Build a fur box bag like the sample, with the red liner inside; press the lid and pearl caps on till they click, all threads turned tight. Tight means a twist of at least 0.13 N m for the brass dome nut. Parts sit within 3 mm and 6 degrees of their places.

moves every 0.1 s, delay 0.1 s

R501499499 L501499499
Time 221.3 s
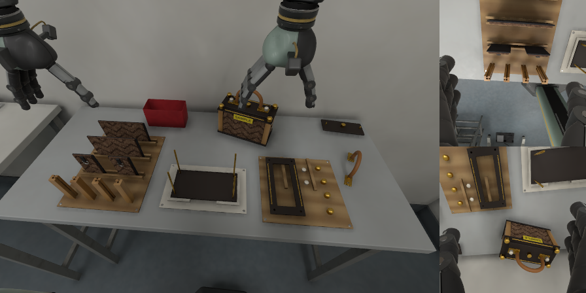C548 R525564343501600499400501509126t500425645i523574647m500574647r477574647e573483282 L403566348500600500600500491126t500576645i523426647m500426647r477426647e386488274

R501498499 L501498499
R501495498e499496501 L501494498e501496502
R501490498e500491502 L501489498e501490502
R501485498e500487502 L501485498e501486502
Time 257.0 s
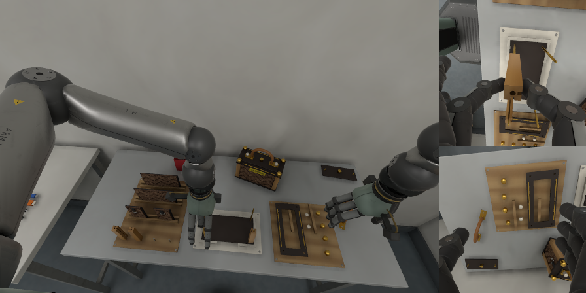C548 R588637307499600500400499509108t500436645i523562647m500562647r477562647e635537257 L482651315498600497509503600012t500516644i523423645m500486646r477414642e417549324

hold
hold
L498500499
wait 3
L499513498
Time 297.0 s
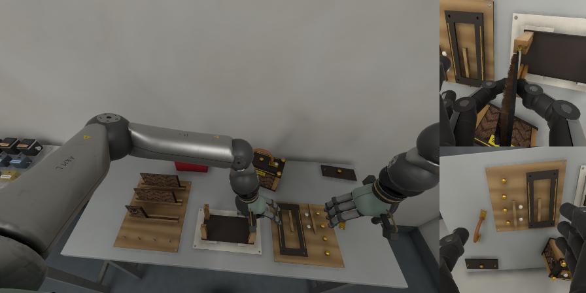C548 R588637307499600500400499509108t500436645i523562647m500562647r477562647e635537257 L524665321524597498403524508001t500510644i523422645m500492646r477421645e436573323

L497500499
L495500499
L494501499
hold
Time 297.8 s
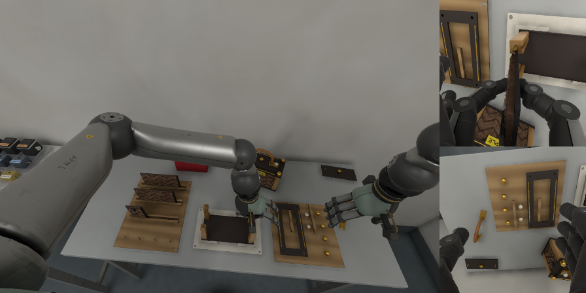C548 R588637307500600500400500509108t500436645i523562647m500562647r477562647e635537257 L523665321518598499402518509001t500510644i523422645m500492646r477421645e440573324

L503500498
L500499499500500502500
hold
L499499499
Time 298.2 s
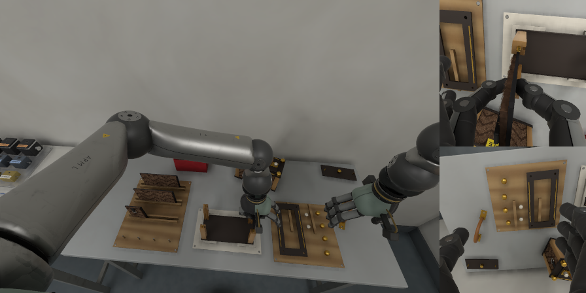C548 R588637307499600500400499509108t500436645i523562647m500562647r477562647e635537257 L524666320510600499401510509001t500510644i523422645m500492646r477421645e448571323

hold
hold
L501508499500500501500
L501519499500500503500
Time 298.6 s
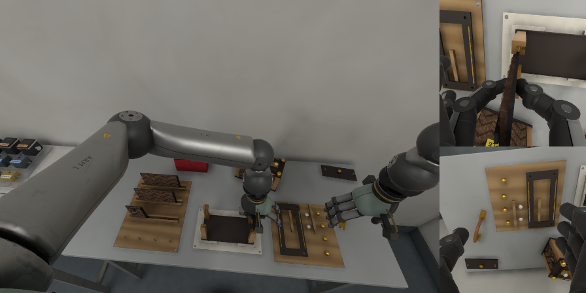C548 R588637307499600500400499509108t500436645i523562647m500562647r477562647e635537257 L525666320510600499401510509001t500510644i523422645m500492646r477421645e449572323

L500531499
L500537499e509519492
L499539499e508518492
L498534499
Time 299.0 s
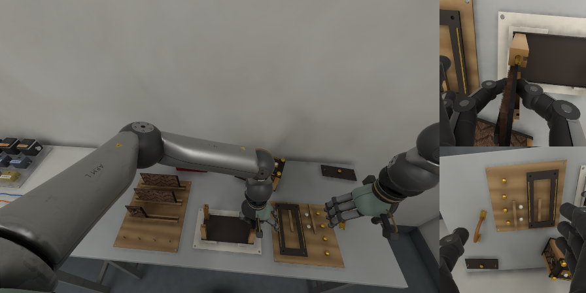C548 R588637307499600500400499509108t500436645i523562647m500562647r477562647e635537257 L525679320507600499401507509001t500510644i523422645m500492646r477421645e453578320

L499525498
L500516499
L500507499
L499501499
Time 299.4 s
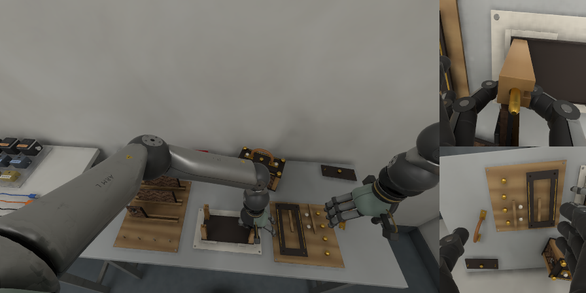C548 R588637307499600500400499509108t500436645i523562647m500562647r477562647e635537257 L525690321507600499401507509001t500510644i523422645m500492646r477421645e455584317

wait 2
L499499499t500487494m500522489
Lt500499500m500501500
Lt500501500m500499500
hold
Lt500500499m500500499
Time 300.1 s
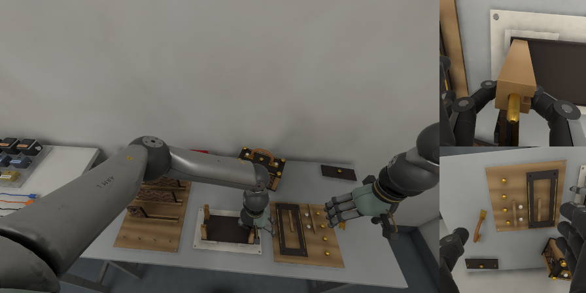C548 R588637307499600500400499509108t500436645i523562647m500562647r477562647e635537257 L525691321507600499401507509005t500512644i523422645m500489647r477421645e455584317

Lt500501499i500498499m500500499r500498499
Lt500505500i500495498m500495500r500496498
Lt500511501i500486493m500490500r500487492
Lt500512501i500486492m500490500r500486492
Lt500507501i500487492r500487491
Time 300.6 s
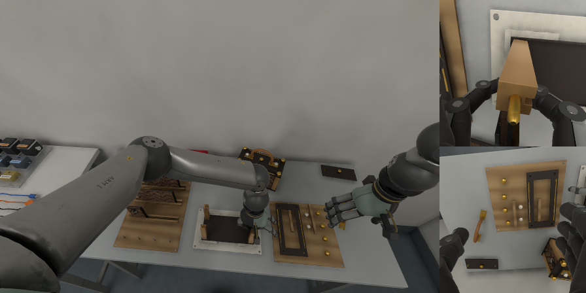C548 R588637307499600500400499509108t500436645i523562647m500562647r477562647e635537257 L525691321507600499401507509018t500518644i523413640m500483646r477413641e455584317

Li500489492r500489492
Li500492494r500496496
Li500494495r500496497
Li500496497r500495496
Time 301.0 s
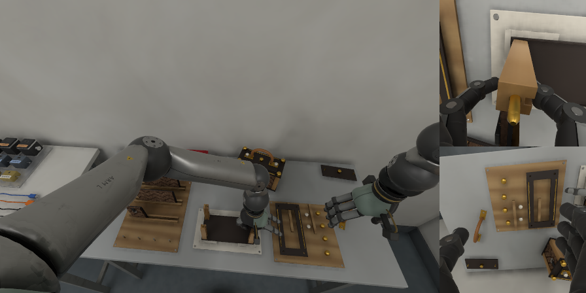C548 R588637307499600500400499509108t500436645i523562647m500562647r477562647e635537257 L525691321507600499401507509027t500523645i523401632m500478646r477402633e455584317

hold
hold
L498485499
L498469499500500501500
L498454500500500504500
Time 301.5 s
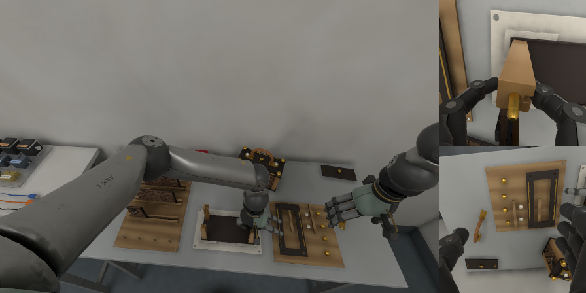C548 R588637307499600500400499509108t500436645i523562647m500562647r477562647e635537257 L525688320507600499401507509028t500523645i523397629m500478646r477399630e454583318

L496446500500502506500e511462510
L477459501501510505500e494458513
L454480504501518503500e469470513
L440492506500522501500
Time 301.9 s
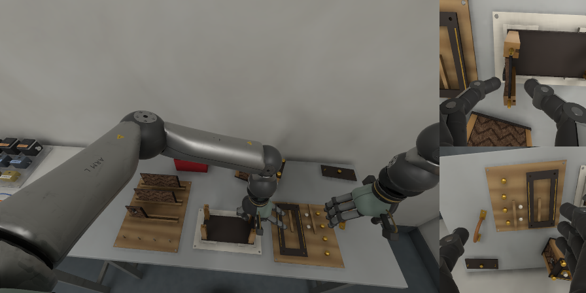C548 R588638307499600500400499509108t500436645i523562647m500562647r477562647e634537257 L521670321501600500401501515028t500523645i523397629m500478646r477399630e453569323

L436496508500524500500
L436499507500525501500
L437499507500525501500
L439499506499525500500
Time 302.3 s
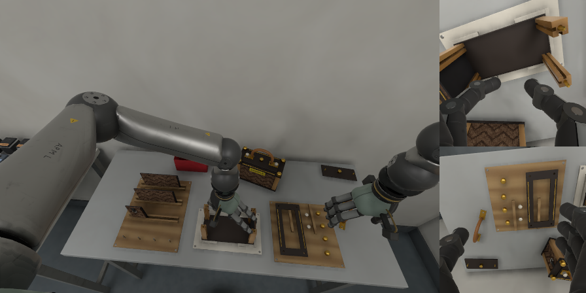C548 R588637307500600500400500509108t500436645i523562647m500562647r477562647e636537257 L492667324500600501415500553028t500523645i523397629m500478646r477399630e424560325

L439499506499524500500
L437499507500524500500
L436499508501525500500
L438499507500525500500
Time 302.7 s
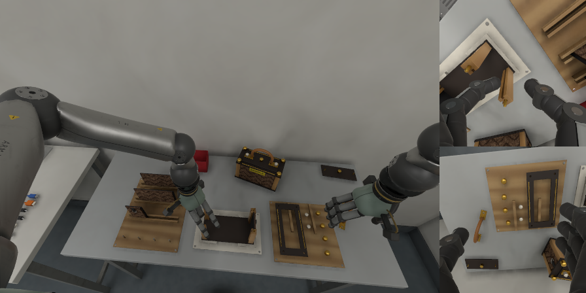C548 R588637307499600500400499509108t500436645i523562647m500562647r477562647e635537257 L467667327500600500436500577028t500523645i523397629m500478646r477399630e405556321

L436499507500525501500
L438499506500525501500
L438499506500525500500e456500466
L438499507500525500500e459502464
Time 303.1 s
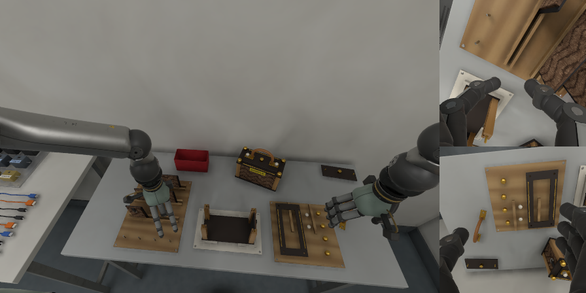C548 R588637307499600500400499509108t500436645i523562647m500562647r477562647e636537257 L441667331500600500469500595028t500523645i523397629m500478646r477399630e385552309

L439501506500524501500e467503467
L453506506500519500500e479507476
L469512503500513500500
L485509501501507501500
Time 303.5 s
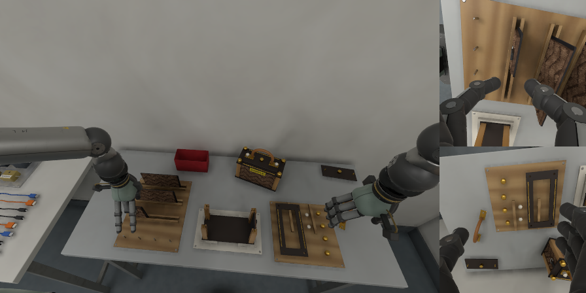C548 R588637307500600500400500509108t500436645i523562647m500562647r477562647e636537257 L417668334501600499502501600028t500523645i523397629m500478646r477399630e370554295

L496503500
hold
L501498499500500500500
hold
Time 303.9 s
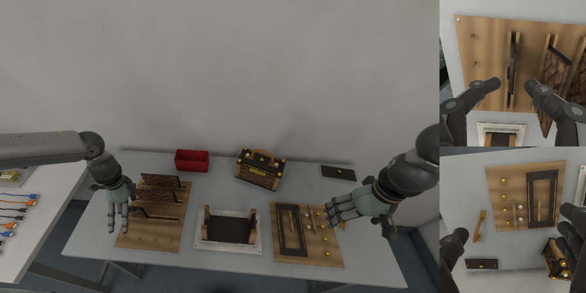C548 R588638307500600500400500509108t500436645i523562647m500562647r477562647e636538257 L413671334500600500508500600028t500523645i523397629m500478646r477399630e368555293

L500502499
L500514499
L501526499
L501535499
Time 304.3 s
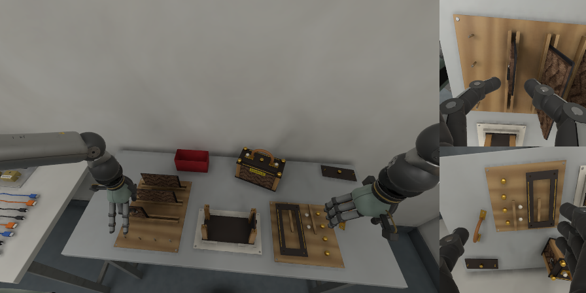C548 R588638307500600500400500509108t500436645i523562647m500562647r477562647e636538257 L413673334501600500509500600028t500523645i523397629m500478646r477399630e369557294

L501540499
L499536498
L499527498
L500514499e507506506
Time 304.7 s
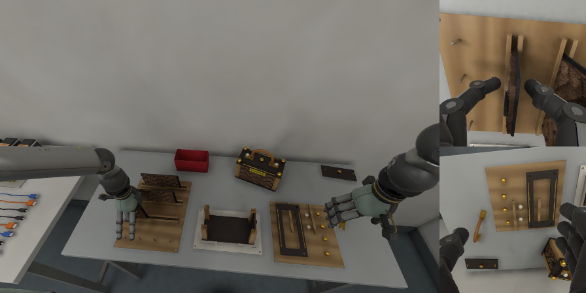C548 R588638307500600500400500509108t500436645i523562647m500562647r477562647e636537257 L413691334500600499508501600028t500523645i523397629m500478646r477399630e375567298

L500504499
hold
hold
Lt500498500m500501501
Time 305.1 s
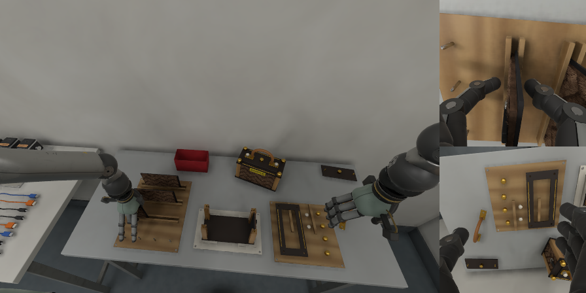C548 R588637307500600500400500509108t500436645i523562647m500562647r477562647e636537257 L413693334500600500508500600027t500523645i523397629m500478646r477399630e375566299

Lt500495500m500504501
Lt500495500
Lt500495500m500506500
Lt500495500m500506500
Lt500495500m500506500
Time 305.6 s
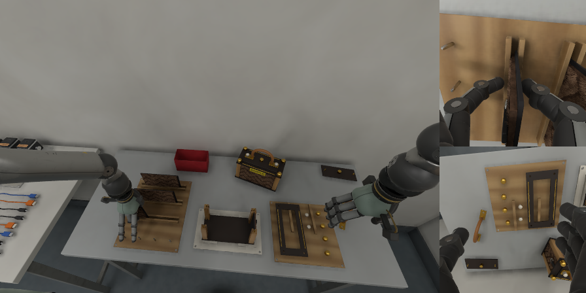C548 R588638307500600500400500509108t500436645i523562647m500562647r477562647e636537257 L413693334500600500508500600017t500518645i523397629m500483647r477399630e375566299

Lt500495500m500506500
Lt500495500m500506499
Lt500495500m500506499
Lt500495500m500503500
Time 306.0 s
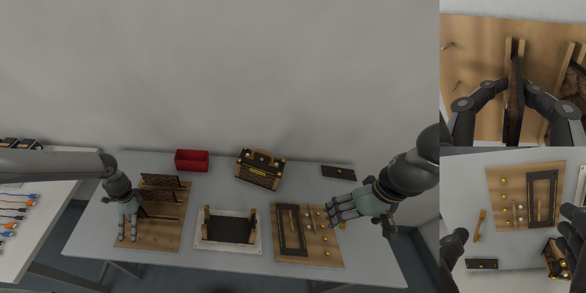C548 R588638307500600500400500509108t500436645i523562647m500562647r477562647e636537257 L413693334500600500508500600005t500513645i523397629m500490647r477399630e375566299

Lt500491496i500501501m500516493r500500499
Lt500481489i500504503m500531481r500503502
Lt500474483i500507506m500540470r500506505
Li500506505m500539471r500506504
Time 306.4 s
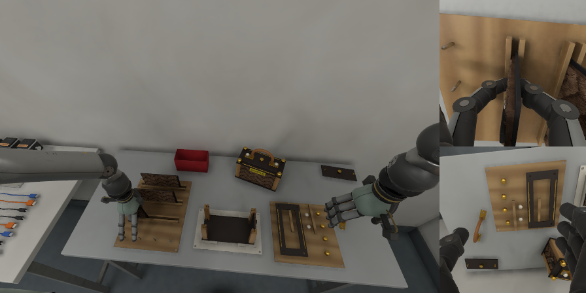C548 R588638307500600500400500509108t500436645i523562647m500562647r477562647e636537257 L413693334500600500508500600001t500510644i523400632m500491646r477403634e375566299

Lt500474485i500506505m500540472r500504503
Lt500475485i500506505r500503502
Li500506504
L500496499
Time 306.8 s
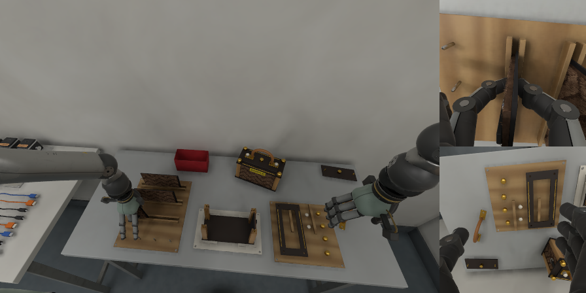C548 R588637307500600500400500509108t500436645i523562647m500562647r477562647e636537257 L413693334500600500508500600001t500510644i523409638m500491646r477412641e376566299

L500484499i500504502r500499499
L501472499500501500500i500505503m500540471
L509470498499506500500i500506503
L518474497498511500500
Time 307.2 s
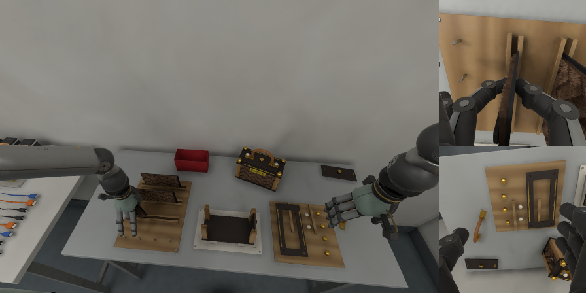C548 R588637307500600500400500509108t500436645i523562647m500562647r477562647e636537257 L414685334500600500510500599001t500510644i523414641m500491646r477415643e373563298

L524482496498515501500i500504502
L527488496497517501500i500504502
L528491495497518501500
L528491495497518501500e522496520
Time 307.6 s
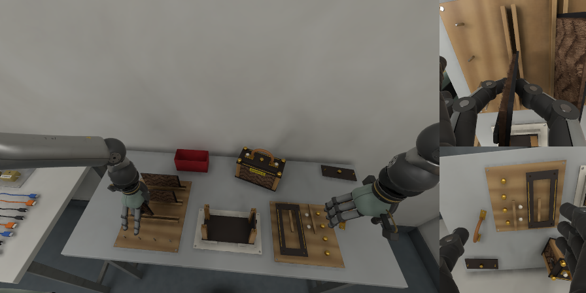C548 R588638307500600500400500509108t500436645i523562647m500562647r477562647e636537257 L426678332499600496536505593001t500510644i523420644m500491646r477416643e378559304

L527491495497518501500i500503501e523494520
L528491495497518501500
L527491495498518501500
L528491495498518502500
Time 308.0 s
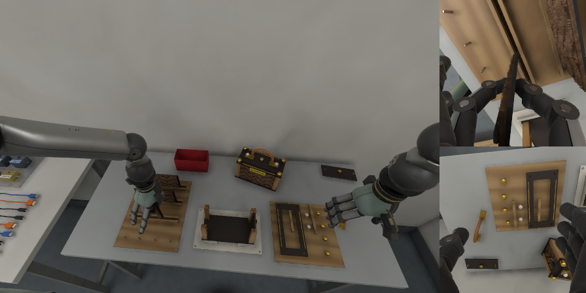C548 R588637307500600500400500509108t500436645i523562647m500562647r477562647e636537257 L436674331496600493557509582001t500510644i523423645m500491646r477416643e386557310

L528491495498518502500
L528491495498518502500
L528491495498518502500
L527491494498517502500
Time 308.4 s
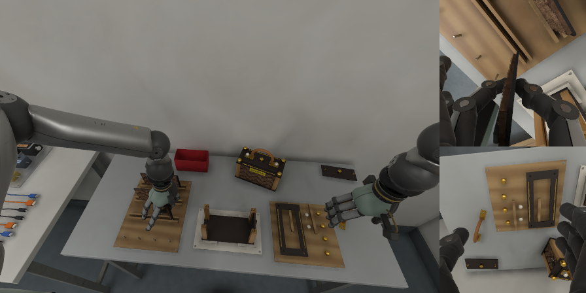C548 R588637307500600500400500509108t500436645i523562647m500562647r477562647e635537257 L448671329490599492577513563001t500510644i523423645m500491646r477416643e397556317

L527491494498517502500
L527491495499518502500e534494512
L527491495499518502500e536492511
L527491495499518503500
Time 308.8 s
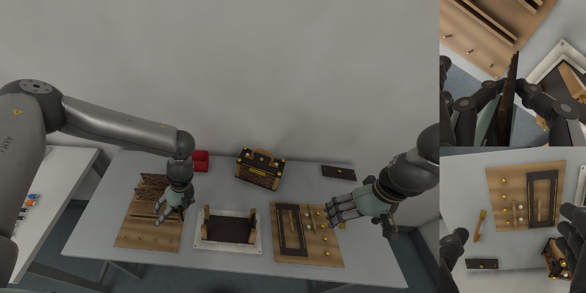C548 R588638307500600500400500509108t500436645i523562647m500562647r477562647e635537257 L462667327484598493592517536001t500510644i523423645m500491646r477416643e415553324

L526491495499517503500
L527491494500517502500
L527491494500517502500
L526491495500517503500
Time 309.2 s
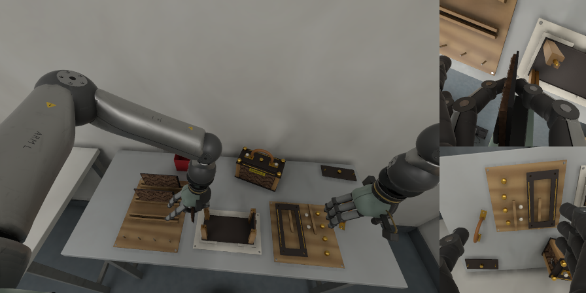C548 R588638307499600500400499509108t500436645i523562647m500562647r477562647e635537257 L474663325479598497597522510001t500510644i523423645m500491646r477416643e430551326

L522492495500515502500
L518494496500513502500
L509496497500507501500
L502498498500502500500
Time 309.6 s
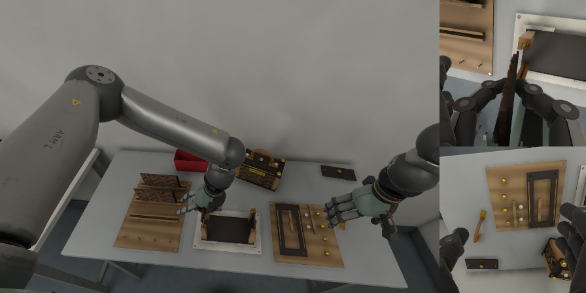C548 R588638307499600500400499509108t500436645i523562647m500562647r477562647e635537257 L482661324475597501597525493001t500510644i523423645m500491646r477416643e439549327

hold
hold
hold
hold
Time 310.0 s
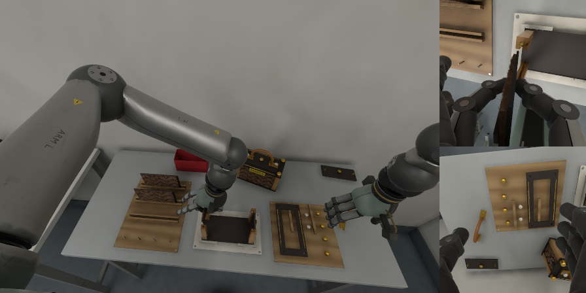C548 R588638307500600500400500509108t500436645i523562647m500562647r477562647e635537257 L482661324476597501597524493001t500510644i523423645m500491646r477416643e440549326

L499505500
L499510500500501501500
L498510500
L499506499500500500500
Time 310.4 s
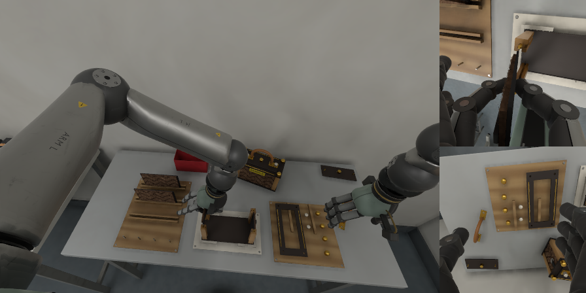C548 R588638307499600500400499509108t500436645i523562647m500562647r477562647e635537257 L482663324475597501596525492001t500510644i523423645m500491646r477416643e441551327

L499503499
L499502499
hold
hold
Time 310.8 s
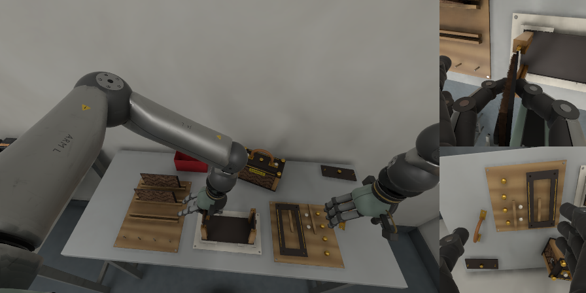C548 R588638307499600500400499509108t500436645i523562647m500562647r477562647e635537257 L482665324475597501596525492001t500509644i523423645m500491646r477416643e442552326

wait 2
L501500499
L502500499
L503500498
L502500498
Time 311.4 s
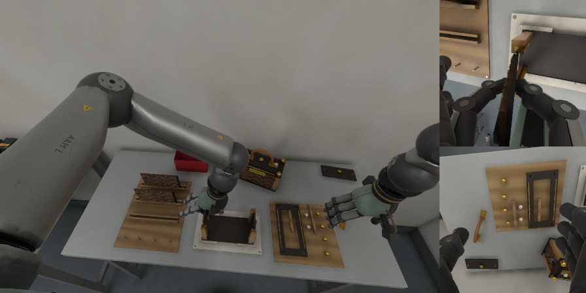C548 R588638307499600500400499509108t500436645i523562647m500562647r477562647e635537257 L483665324475597501596525492001t500509644i523423645m500491646r477416643e443553326

L499501499499500496500
L496501500499500492500
L493501500499500490500
L492501500500500491500
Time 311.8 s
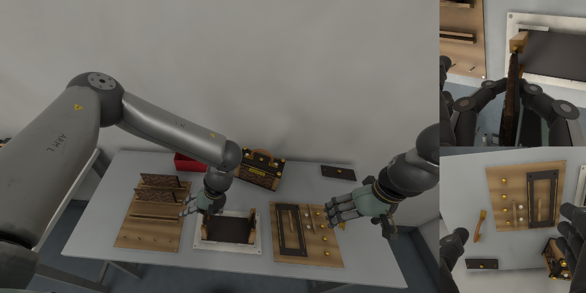C548 R588638307499600500400499509108t500436645i523562647m500562647r477562647e635537257 L482666324481598500598519492001t500510644i523423645m500491646r477416643e438553327

L495500500500500494500
hold
hold
hold
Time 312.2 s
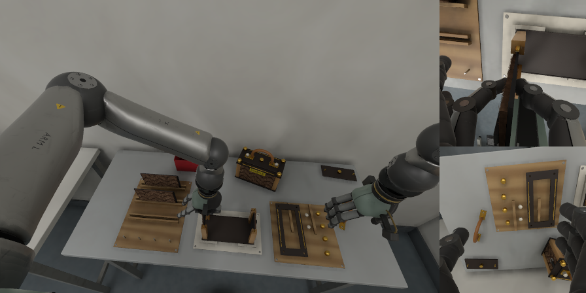C548 R588638307499600500400499509108t500436645i523562647m500562647r477562647e636537257 L482666324488599500599512492001t500510644i523423645m500491646r477416643e430552326

hold
L498494499
L498489499
L499490499500500501500
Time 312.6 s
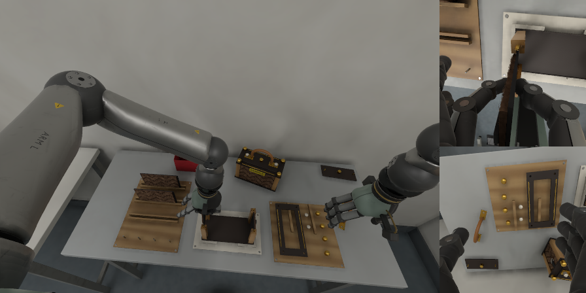C548 R588638307499600500400499509108t500436645i523562647m500562647r477562647e635537257 L481664324488599500599512492001t500510644i523423645m500491646r477416643e429551326

L499494499500500503500
L500497499500500503500
L500499499500500503500
L500499499501500503500
